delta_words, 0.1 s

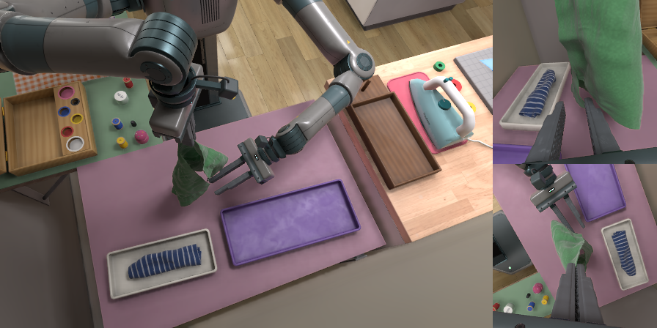R -87 576 279, 0 100 0, -25 0 -97, 2. L -39 869 267, -81 43 -41, -45 0 89, 30. Base. Camera 1019, 5 93 36, 100 -6 0

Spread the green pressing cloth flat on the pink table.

R right 0 open 1 L right 0 B500500500
